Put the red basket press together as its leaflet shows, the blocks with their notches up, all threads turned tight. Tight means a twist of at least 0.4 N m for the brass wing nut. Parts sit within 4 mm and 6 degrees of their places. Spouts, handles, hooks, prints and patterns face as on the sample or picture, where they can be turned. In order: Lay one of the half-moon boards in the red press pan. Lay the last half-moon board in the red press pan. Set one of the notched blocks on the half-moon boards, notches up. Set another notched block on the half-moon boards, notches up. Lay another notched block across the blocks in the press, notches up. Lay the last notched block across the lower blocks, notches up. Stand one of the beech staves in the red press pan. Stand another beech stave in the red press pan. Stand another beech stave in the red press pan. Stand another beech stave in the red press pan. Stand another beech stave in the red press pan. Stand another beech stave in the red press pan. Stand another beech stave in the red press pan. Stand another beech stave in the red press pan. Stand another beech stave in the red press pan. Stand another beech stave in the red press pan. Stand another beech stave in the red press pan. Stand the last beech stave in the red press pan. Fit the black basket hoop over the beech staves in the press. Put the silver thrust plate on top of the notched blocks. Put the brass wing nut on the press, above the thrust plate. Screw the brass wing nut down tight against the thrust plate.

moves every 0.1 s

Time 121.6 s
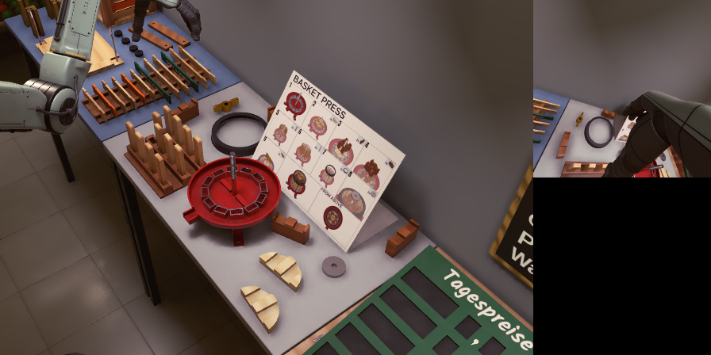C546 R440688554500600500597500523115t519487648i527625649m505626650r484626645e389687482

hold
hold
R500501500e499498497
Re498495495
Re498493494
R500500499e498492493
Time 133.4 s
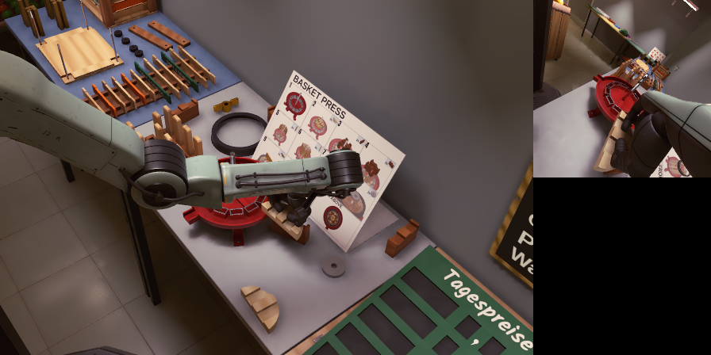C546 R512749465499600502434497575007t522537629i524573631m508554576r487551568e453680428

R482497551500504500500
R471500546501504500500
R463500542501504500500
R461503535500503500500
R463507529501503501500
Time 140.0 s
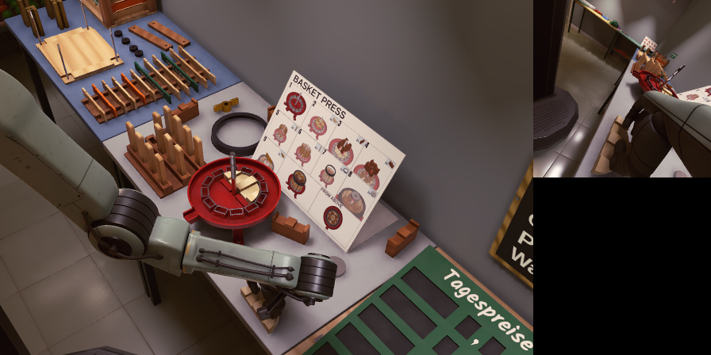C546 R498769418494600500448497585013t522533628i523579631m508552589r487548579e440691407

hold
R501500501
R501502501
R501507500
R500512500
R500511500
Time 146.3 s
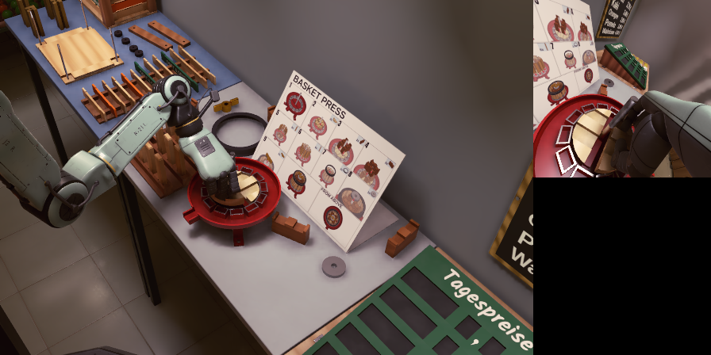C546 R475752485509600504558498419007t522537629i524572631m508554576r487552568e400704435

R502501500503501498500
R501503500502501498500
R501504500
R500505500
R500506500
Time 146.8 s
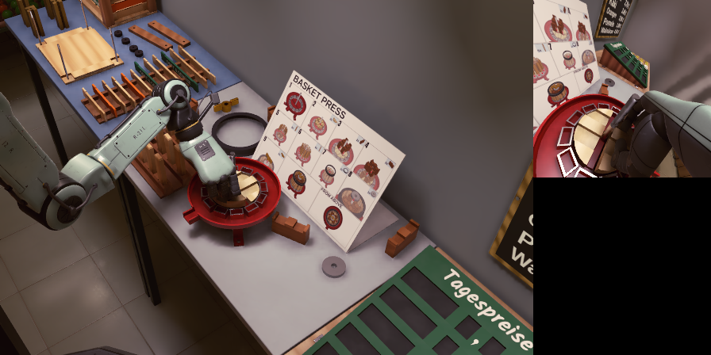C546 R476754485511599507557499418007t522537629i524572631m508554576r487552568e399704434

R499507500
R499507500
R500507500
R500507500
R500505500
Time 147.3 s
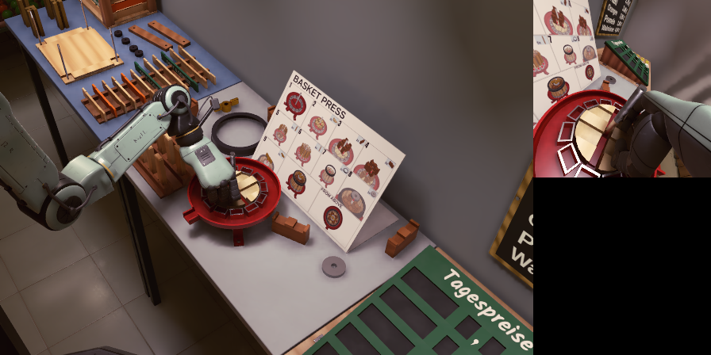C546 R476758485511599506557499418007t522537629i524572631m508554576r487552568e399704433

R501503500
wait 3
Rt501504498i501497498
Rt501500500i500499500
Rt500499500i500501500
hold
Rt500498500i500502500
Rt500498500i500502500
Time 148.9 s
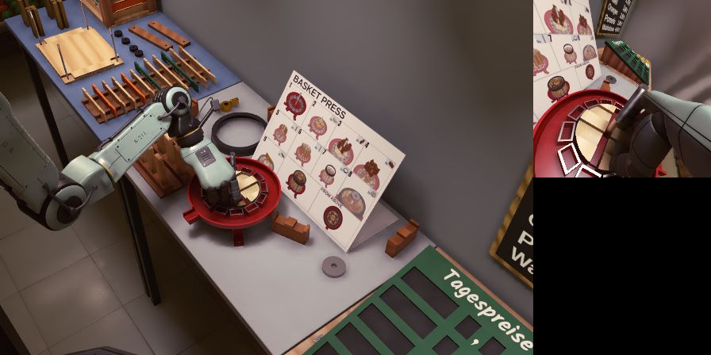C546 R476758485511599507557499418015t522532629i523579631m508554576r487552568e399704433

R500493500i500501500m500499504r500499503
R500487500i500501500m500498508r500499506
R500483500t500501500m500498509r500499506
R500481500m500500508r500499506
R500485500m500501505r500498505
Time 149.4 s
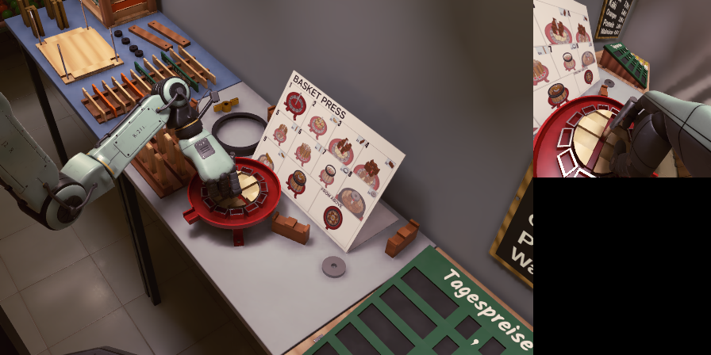C546 R476751485511599507557499418013t522533629i523580631m508551586r487550575e399704434

R500491500m500501503r500498504
R500496500r500499503
Rm500500501
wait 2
Rt500499501i499501502
Rt501492510i498510512
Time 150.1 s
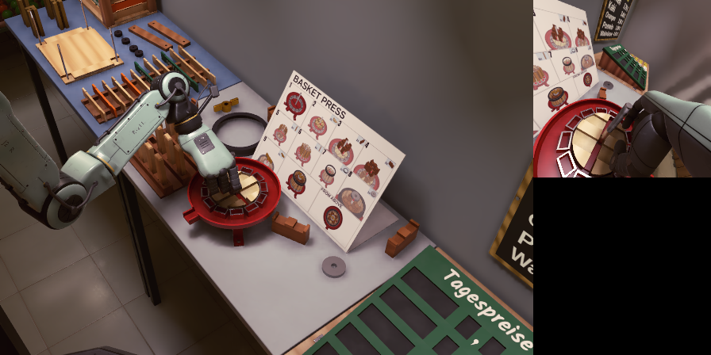C546 R476749485511599507557499418014t522533629i523580631m508552589r487549580e399704434

Rt501480519i496527519
Rt501463517i497536514
Rt500465508i500529504
Rt497477500i501514499
Rt496490498i500507499
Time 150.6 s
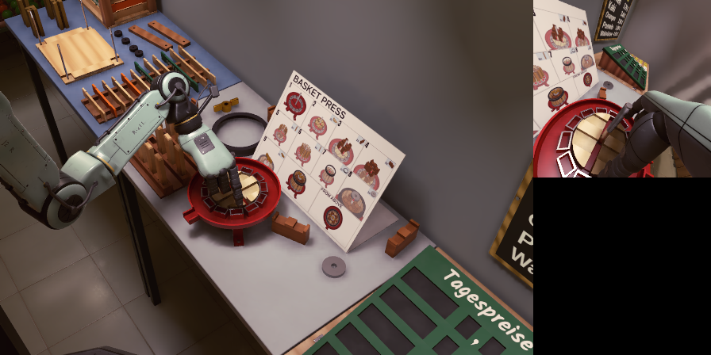C546 R476749485511599507557499418077t522491649i520622649m508552589r487549580e399704434

hold
hold
hold
R500495500t500503501i500497501
R500489500t500507501i500493501
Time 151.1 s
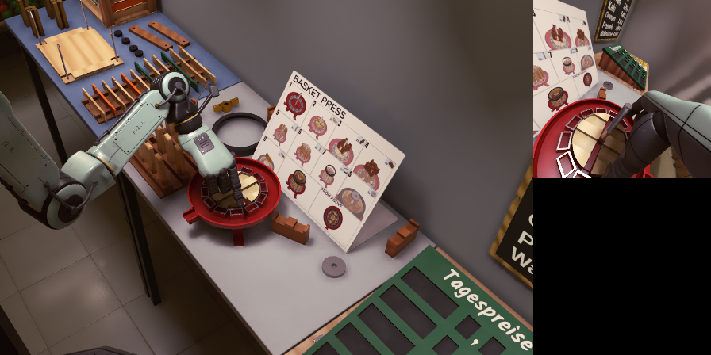C546 R476748485511599507557499418081t519488648i519623649m508552589r487549580e399704434

R502478500500498500500t500510501i500491501
R505469498500494500500t500510500i500490500
R511470495500487500500t500510500i500491500
R517477492500479500500t500510500i500490500
R522487490501472500500t500511500i500490500
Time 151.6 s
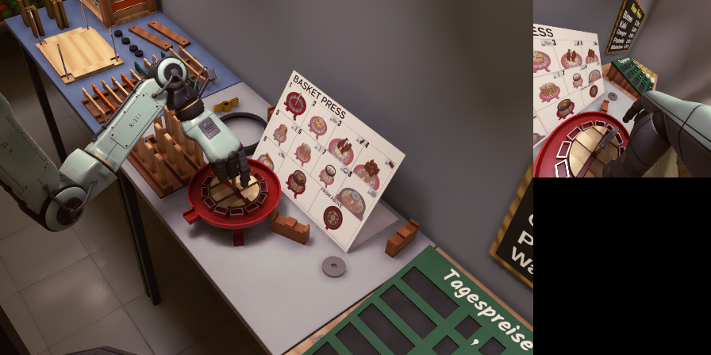C546 R480734483509599509572500431056t520504649i519607650m508552589r487549580e399705432

R525496489501468499500t500511500i500490500
R526500489501467499500t500511500i500490500
R525501490500468499500t500510500i500489500
R524500490500470499500t500510500i500489500
R523500491501471499500t500509500i501489500
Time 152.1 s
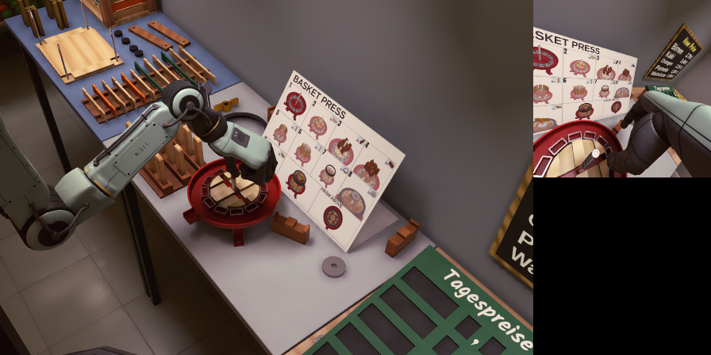C546 R494733478502599512599500484031t520521649i519589650m508552589r487549580e397706423

R523501491501472499500t500509500i500494500
R523501491501472499500t500499500
R522502491501472500500t500504499i500493499m500500499r500500499
R522508491501473500500t500502500i500498500m500500501r500499500
R523513492501473500500t500502500i500498500m500500501r500499500
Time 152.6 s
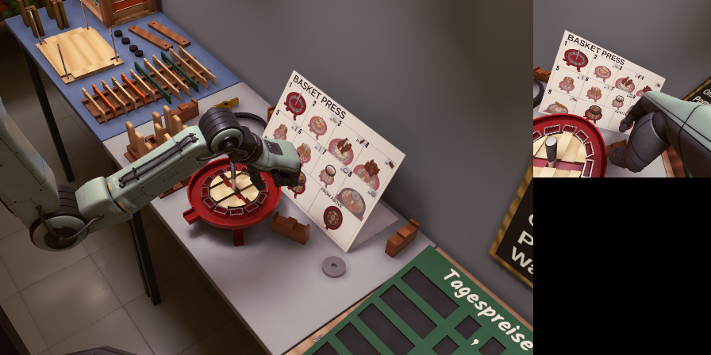C546 R506735473495599512593500537019t520528648i520580650m508552589r487548579e406705422

R522520492501473500500t500501500i500503500r500500501
R521528492501474500500t500502500i500501500
R520534492500476500500
R517534493500478499500
R515532494500480499500
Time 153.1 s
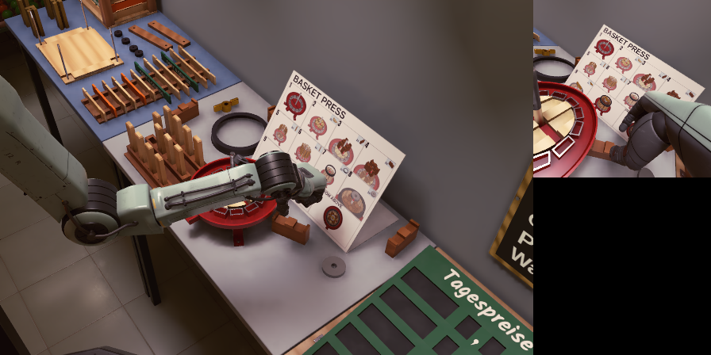C546 R517750469489599509565500576018t520530649i520582650m508552590r487548580e423700421

R512526495500485499500
R508516497500491500500
R503508498500495500500
R501503499
hold
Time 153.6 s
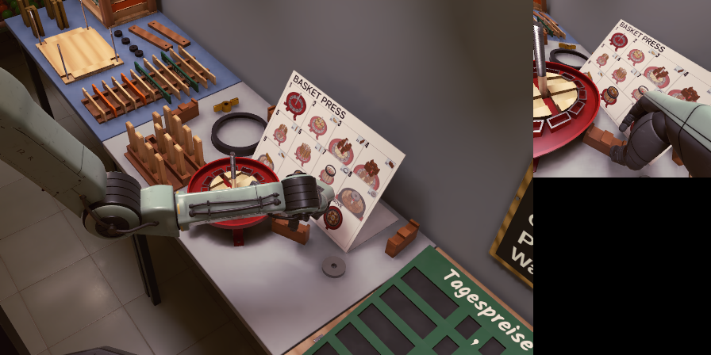C546 R520759467488599507551500586018t520530649i520582650m508552590r487548580e432696421

R500500500
hold
hold
R500500500500499500500
R500501501
R500505501
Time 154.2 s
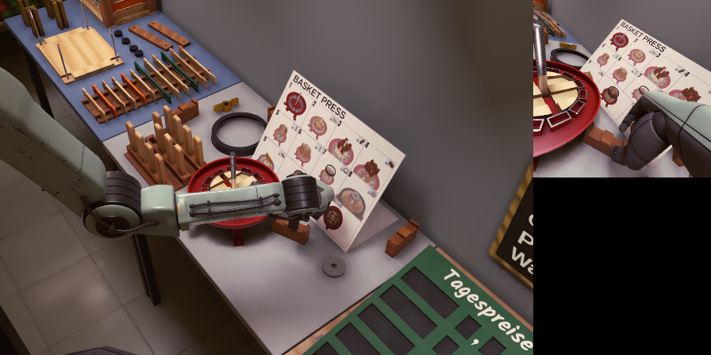C546 R521759467488599507550500586018t520530649i520582650m508552590r487548580e432696421

R499510500
R500515500
R500517500
R500513500
R500508500
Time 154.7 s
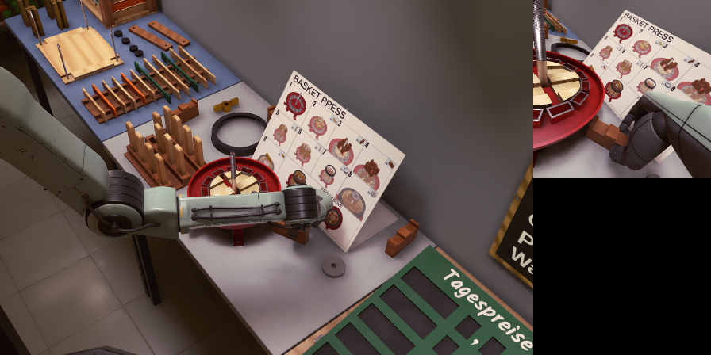C546 R520766467488599507550500586018t520530649i520582650m508552590r487548580e433695422

hold
hold
hold
hold
Rt499503500i500496500
Rt499505500i500495500
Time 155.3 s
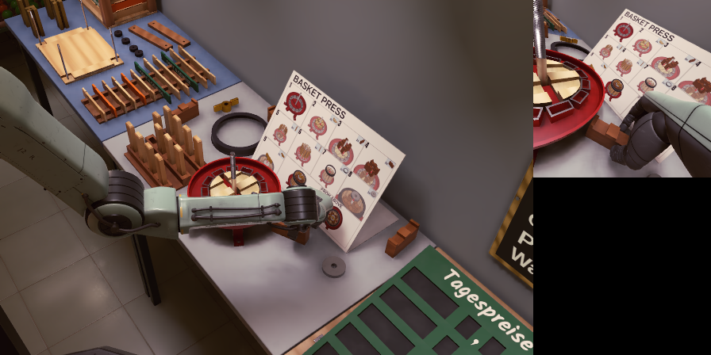C546 R520767467488599507550500586015t519532649i520580650m508552590r487548580e433695422

Rt500505500i501495500
Rt501505500i501495500
Rt500504500i500495500
Rt500504499i500495499r500500499
Rt501513496i502487496m500500497r500500497
Rt503522492i504478491m500499496r500500496
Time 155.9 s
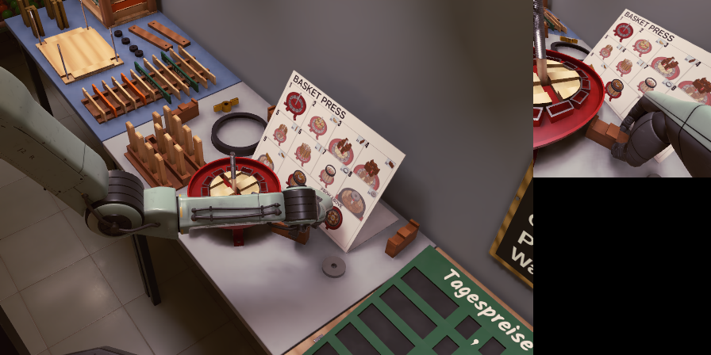C546 R520767467488599507550500586009t519536649i521575650m508552589r487548579e433695422

Rt503525492i504477491r500500496
Rt503525492i504476491m500500496r500500496
R501500499m500500496r500500497
R502499499m500500496r500500497
R503498498m500500496r500501497
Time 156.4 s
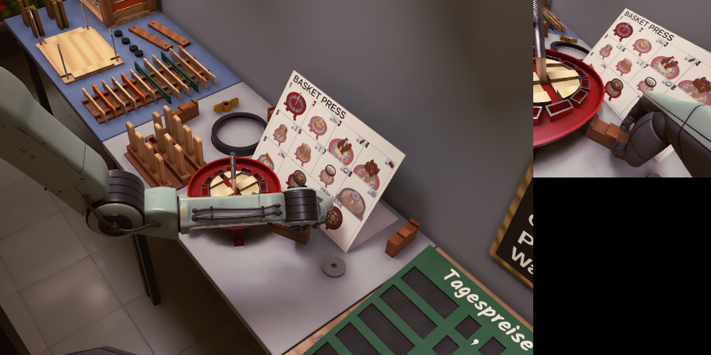C546 R521767467488599507550500586007t519537648i521574650m508552583r487548573e433695422

R504498498
R504496498m500500496r500501497
R504493498
R503490498m500501497r500501498
R501489499
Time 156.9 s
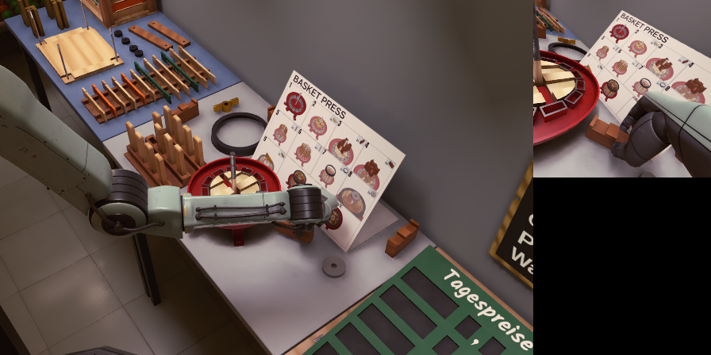C546 R523764466488599507550500586007t519537648i521574650m509552577r487550569e435694421

R500491500m500502499r500502499
R500496500
hold
R500499500
hold
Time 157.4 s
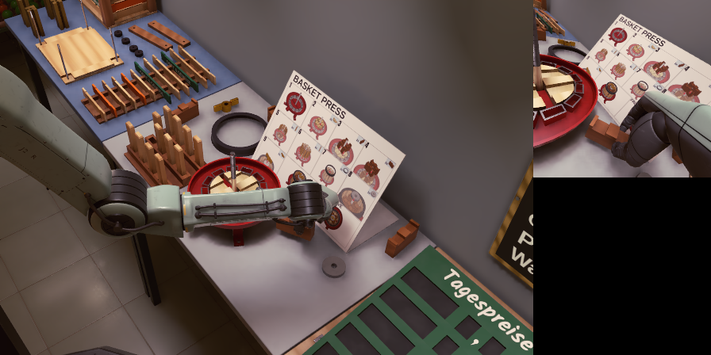C546 R523761466488599507550500586008t519537648i521574650m509554576r487552568e435694421

hold
hold
R500498500
R501493501
R503485503500498499500
R505477506499495498500
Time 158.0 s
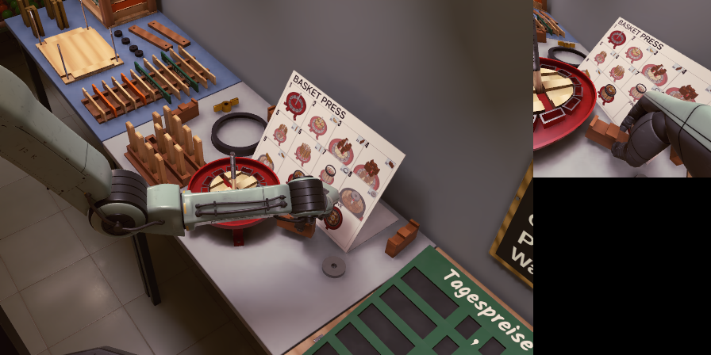C546 R523759466488599507550500587008t519537648i521574650m509554576r487552568e435694421

R506470512498491497500
R505467518498487496500
R497471524500483497500
R486478529501481499500
R478485531503481501500
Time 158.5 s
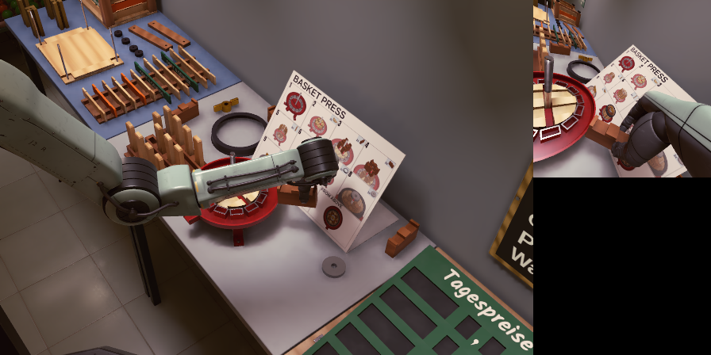C546 R523743477493600503525499597008t519537648i521574650m509554576r487552568e440690426

R473489532504481501500
R470492533504480502500
R468495532503481503500
R468498531502481503500
R468501529501481503500
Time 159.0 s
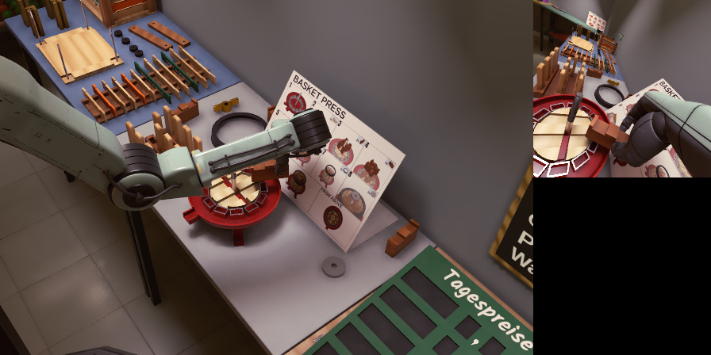C546 R506739495489599505488494599008t519537648i521574650m509554576r487552568e441689434

R468502525499481502500
R466503519498480502500
R466504508497481502500
R467505497496482501500
R472504489496485500500
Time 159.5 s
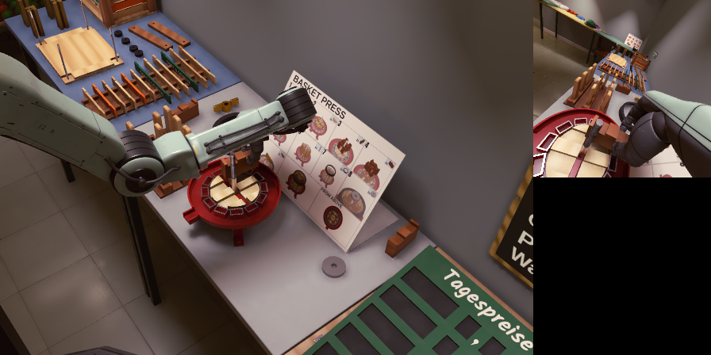C546 R488741502486599495453498588008t519537648i521574650m509554576r487552568e438689441

R480503487497490499500
R489503492498495500500
R497503497
hold
hold
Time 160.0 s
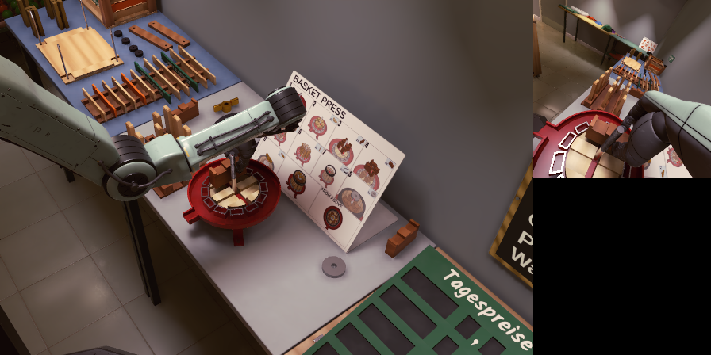C546 R482743498488599491445501583008t519537648i521574650m509554576r487552568e435691440

hold
hold
hold
hold
R498501502495499496500
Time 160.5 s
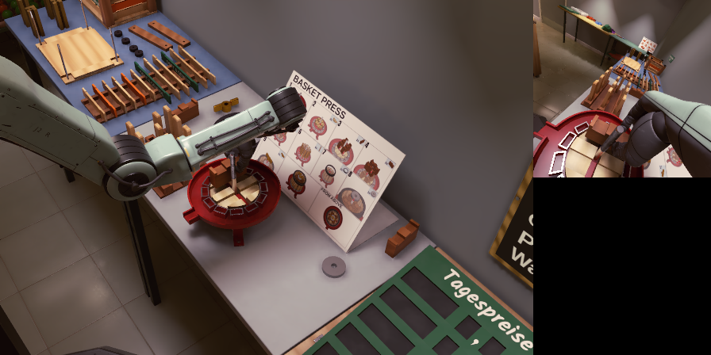C546 R482743498487599491445501583008t519537648i521574650m509554576r487552568e435691440

R496502503490499493500
R496504503491500494500
R498507502494500497500
R499507501
R500505500
